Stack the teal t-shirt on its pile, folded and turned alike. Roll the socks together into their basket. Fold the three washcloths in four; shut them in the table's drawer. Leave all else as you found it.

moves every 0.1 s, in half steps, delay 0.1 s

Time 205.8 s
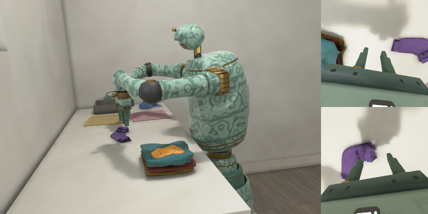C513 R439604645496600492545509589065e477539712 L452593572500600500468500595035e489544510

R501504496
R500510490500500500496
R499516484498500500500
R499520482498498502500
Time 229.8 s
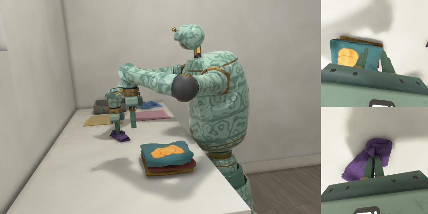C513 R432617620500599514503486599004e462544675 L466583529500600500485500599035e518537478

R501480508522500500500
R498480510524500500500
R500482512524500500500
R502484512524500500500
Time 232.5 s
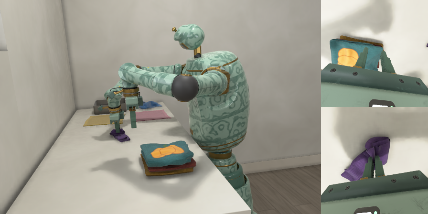C513 R433615621500598521503479598015e462541672 L466583529500600500485500599035e518537478

R503510496486500500500
hold
hold
R500496502498500500504
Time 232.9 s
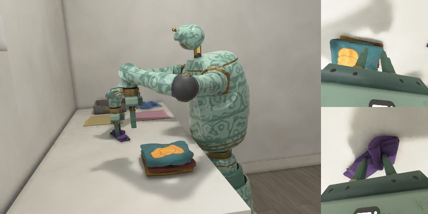C513 R433618620500600509503491600041e463545678 L466583529500600500485500599035e518537478

R502488502496502501500
R501476504492504501500
R503460509490504500500
R502450512490504500500
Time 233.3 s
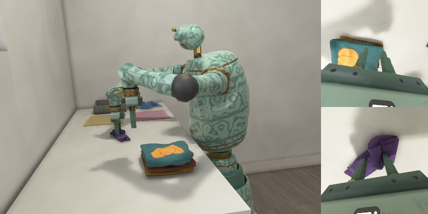C513 R433616620500600506504494600045e463544680 L466583529500600500485500599035e518537478

R504452515492506501500
R505460517494506501504
R505466519494508501500
R505468521496508499503e511496532
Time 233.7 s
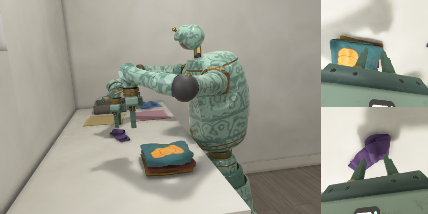C513 R433606623499600500508500600049e465539688 L466583529500600500485500599035e518537478

R504466523496508499500e511494530
R504468525496508501500
R503468529496508501500
R503470531496508501505
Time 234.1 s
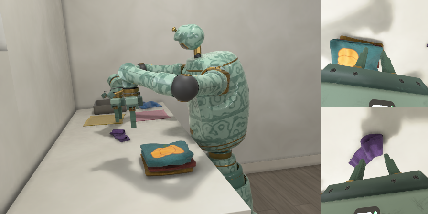C513 R434599628499600496514504599052e468538695 L466583529500600500485500599035e518537478

R503470533496508501500
R504472535496510499500
R506474537496510499500
R506474539496508501505
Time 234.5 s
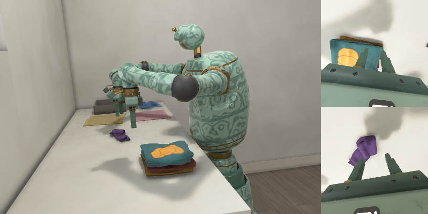C513 R435593635497600493520507598057e471535702 L466583529500600500485500599035e518537478

R505474541496508501500
R505476543496508499500
R505480545496508499500
R505482547496508501505
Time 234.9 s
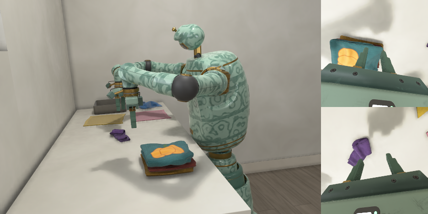C513 R436588644496599490526511596062e477534710 L466583529500600500485500599035e518537478

R506482550496508501500
R506484552496508501500
R506486554496508501500
R505488556496508499503
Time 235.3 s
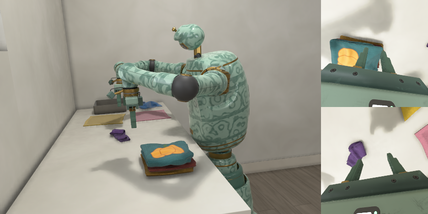C513 R437584654495599487532514594067e484534719 L466583529500600500485500599035e518537478

R505492545496508499500
R505496531
R504498515
R501498506
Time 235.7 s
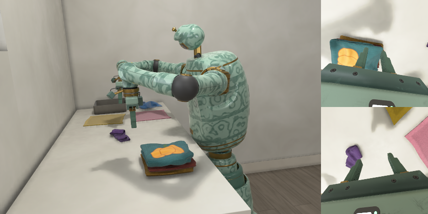C513 R438583664494598484536517592070e491535725 L466583529500600500485500599035e518537478

hold
hold
L495500519500498500503
L488502539500496500506
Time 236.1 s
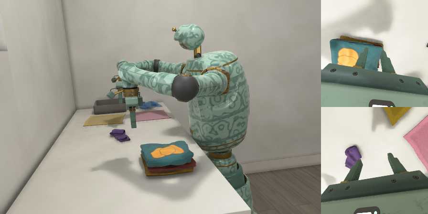C513 R438583665494599484536517592070e491535725 L466583529500600500485500599035e518537478

L480504560500492500500
L476508571500490500504
L473510577500490500500
L473514577500490502503
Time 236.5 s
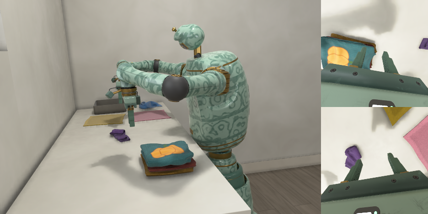C513 R438583665494599484536517592070e491535725 L462584540500600500480500598045e509538485

L476516575500490502500
L478518573500490500504
L478520573500490500500
L478522571502490502503
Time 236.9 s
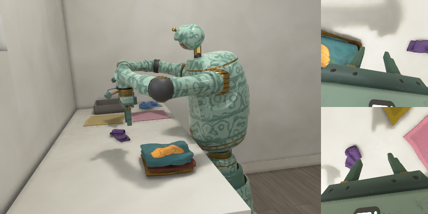C513 R438583665494599484536517592070e491535725 L457587556500600500473500596052e497540497

L478524571502490502500
L478524571502490502500
L478526571502492502500
L481530570504494501500
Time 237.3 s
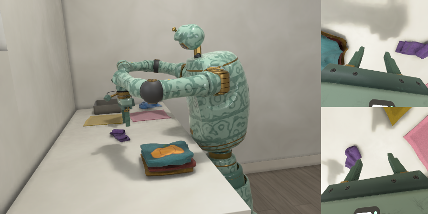C513 R438583665494599484536517592070e491535725 L452593572500600500465500594055e489544509

L481536568504494503500
L481540566504494503500
L481544566506494503500
L482544564506494503500
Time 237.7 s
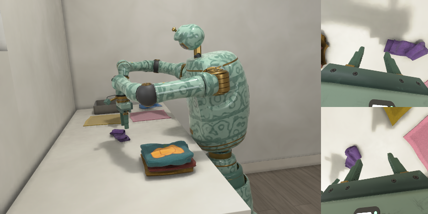C513 R438583665494599484536517592070e491535725 L448600586499600502461498592055e484549522

L486536550504494503500
L493526533
L497514516502498502500
L499504504
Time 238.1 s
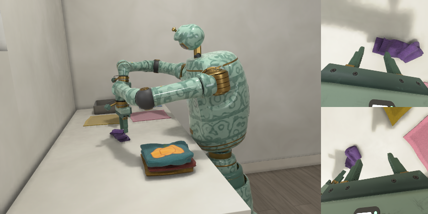C513 R438583665494599484536517592070e491535725 L445608597498600504457496590055e482555532

hold
hold
L495502505500502500500
L490506513500502500503
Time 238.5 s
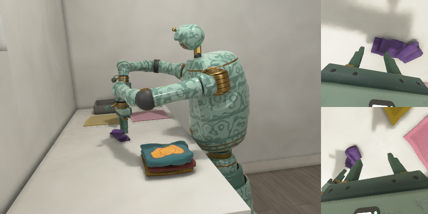C513 R438583665494599484536517592070e491535725 L445609598498600505457495590055e482555532

L485512518500504500500
L485516520
L490520515500504500500
L492522509
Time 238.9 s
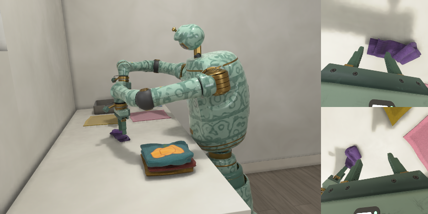C513 R438583665494599484536517592070e491535725 L442611601498600505459495591058e481556537

L497526504
L500526500
L500522500
L502516500
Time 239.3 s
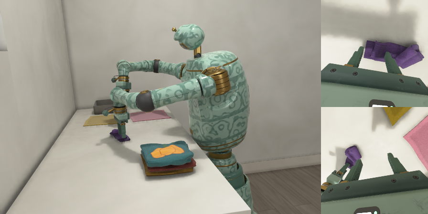C513 R438583665494599484536517592070e491535725 L441617602498600505460495592058e482559539

L502508500
hold
hold
L500500500
L500502500
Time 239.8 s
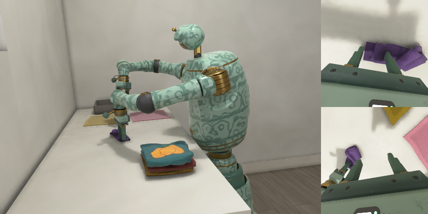C513 R438583665494599484536517592070e491535725 L441619603498600505460495592058e482560540

L500504500
L502504500
L502504500
L500506500
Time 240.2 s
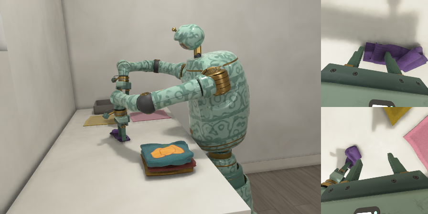C513 R438583665494599484536517592070e491535725 L441620603498600505460495591058e482561540

L500506500
L502506500
L502504500
L502504500
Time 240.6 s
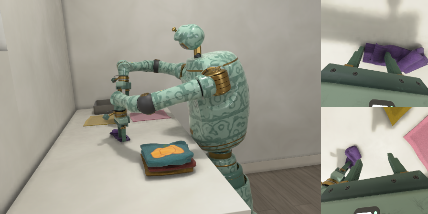C513 R438583665494599484536517592070e491535725 L441622603498600505460495591058e482562540

L500506500
L500506500
L502506500500502500496
L500506502
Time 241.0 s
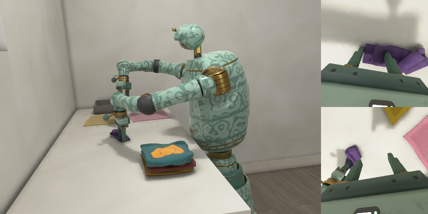C513 R438582665494599484536517592070e491535725 L441622603498600505460495591058e482562540

L500504502500500500495
L499504504
L500504502500500500496
L499504504
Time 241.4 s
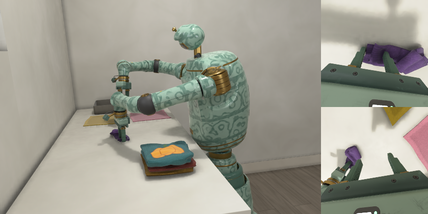C513 R438583665494599484536517592070e491535725 L440622603498600505460494592049e483562540

L499504504498500500495
L499504504
L499506504498500500496
L499504504
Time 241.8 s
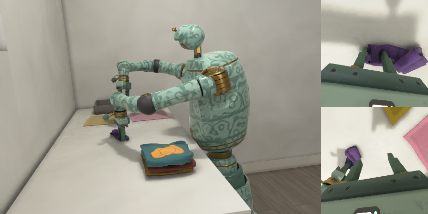C513 R438583665494599484536517592070e491535725 L440622604497600505460494592039e482562541

L500504502500500500495
L499506504
L500504502498500500496
L499504504
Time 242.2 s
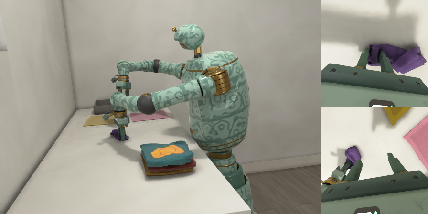C513 R438583665494599484536517592070e491535725 L440622605497600506460494592030e482562542

L499506504498500500495
hold
L500504502500502498496
L499504504
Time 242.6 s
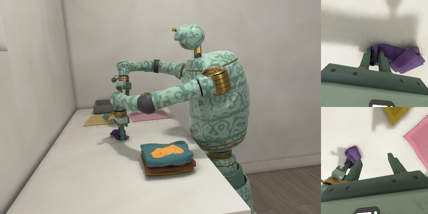C513 R438582665494599484536517592070e491535725 L440622605497600505460494592021e482562543

L499506504500500500495
L499504504
L499504504500500500488
L497506506
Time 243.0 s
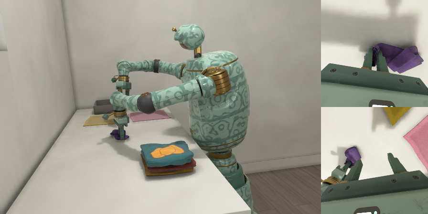C513 R438582665494599484536517592070e491535725 L439622606497600505460494592012e482562544

L499506506
L499504504
hold
hold
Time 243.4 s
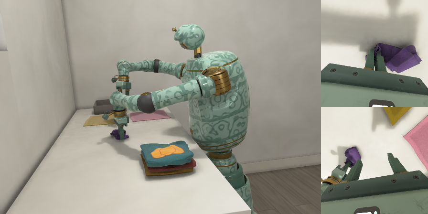C513 R438582665494599484536517592070e491535725 L439622607498600505461494592005e482562545

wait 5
L499492506498500500500
L498476510496500497500
L498456514494500497500
L497442516494500497500
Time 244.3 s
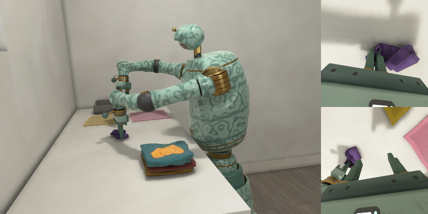C513 R438583665494599484536517592070e491535725 L438620608498600504461495592005e482560547

L499436516494500499500
L499436516494498499500
L499436516496496497500
L499436516498492498500
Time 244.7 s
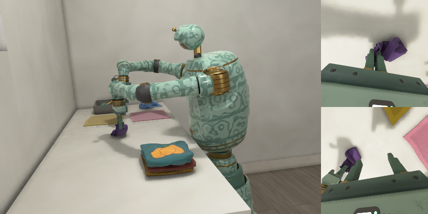C513 R438583665494599484536517592070e491535725 L438607612500600500460500592005e481551553

L499436516500490500500
L501436516500490500500
L502434514500490500500
L502436514500490500500
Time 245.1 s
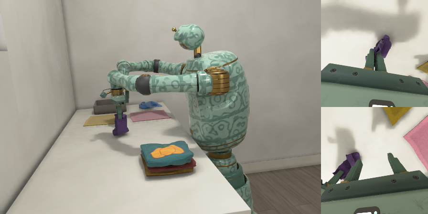C513 R438583665494599484536517592070e491535725 L438594615500600500454501589005e481542557

L502436512500490500500
L504436511500490500500
L507436507500490500500
L506438503500488500500
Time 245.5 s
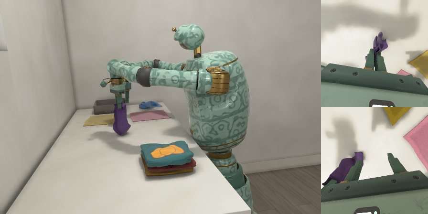C513 R438583665494599484536517592070e491535725 L438580618500600500448500585005e482533561

L509438497500486500500
L511438494500484500500
L514438488500482500500
L515438482498482500500
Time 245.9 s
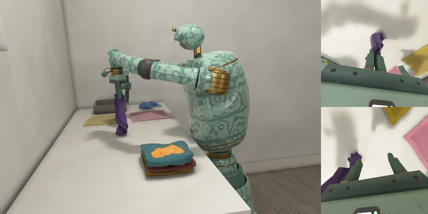C513 R438583665494599484536517592070e491535725 L440567618500600500440500580005e484525562

L518438479498484500500
L522440475500484500500e504470474
L523440473500482500500
L523442469500482500500
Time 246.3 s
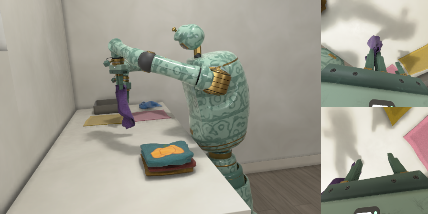C513 R438583665494599484536517592070e491535725 L443554614500600500431500572005e486518558

L525444470500484500500
L525446470500484498500
L523450469500482498500
L525454468500482500500
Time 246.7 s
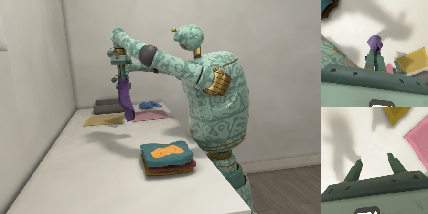C513 R438582665494599484536517592070e491535725 L448542607500600500422500563005e488511551

L528456464498482500500
L528456462498482500500
L531458460500482500500
L531462458500482500500
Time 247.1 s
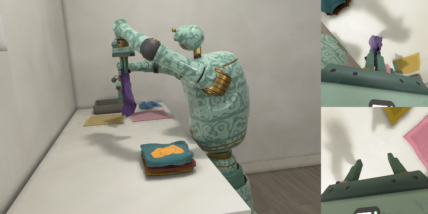C513 R438583665494599484536517592070e491535725 L453532600500600499415500552005e491504544

L534464455500482498500
L534466455500484498500
L528472462500486500500e522474461
L521482473498490500500e522474475
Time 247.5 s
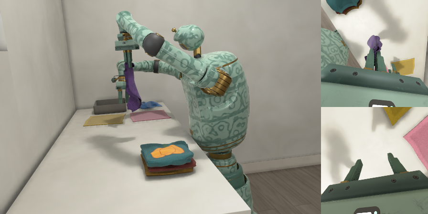C513 R438583665494599484536517592070e491535725 L460524591500600500409500541005e494500534

L512490486e514484488
L503498496500498498500e505496497
hold
L500500500500498500500
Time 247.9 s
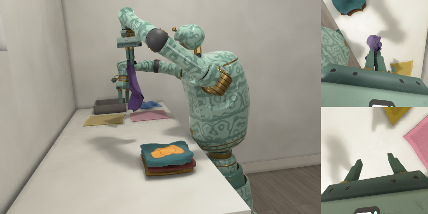C513 R438583665494599484536517592070e491535725 L462522587500600500407501537005e497496531

hold
hold
hold
hold
